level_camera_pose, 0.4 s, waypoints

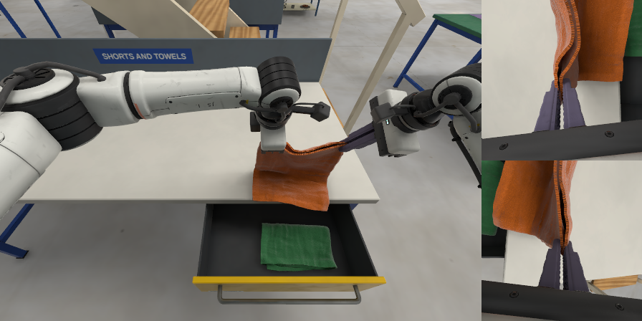R 284 379 378, -19 88 43, 0 -44 90, 5. L 77 382 388, 8 90 42, 0 43 -91, 6. Base. Head 0 49. Camera 1356, 0 76 65, 100 0 0
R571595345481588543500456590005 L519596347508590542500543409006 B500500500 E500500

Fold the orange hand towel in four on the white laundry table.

R571585348481592533500466594004 L519586349509594533500534406000
